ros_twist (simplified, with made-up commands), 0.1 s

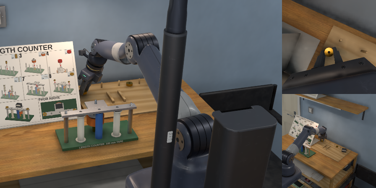R 766 153 894, 27 25 -93, 68 -73 0, 28. Base. Camera -951 588 1805, 82 -33 -46, -35 -94 6

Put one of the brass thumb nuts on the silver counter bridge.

twist: {linear: {x: -0.010, y: 0.001, z: 0.206}, angular: {x: 0.00, y: 0.00, z: 0.00}}
gripper: {position: 0.000}
cmd_vel: {linear: {x: 0.000, y: 0.000}, angular: {z: 0.00}}
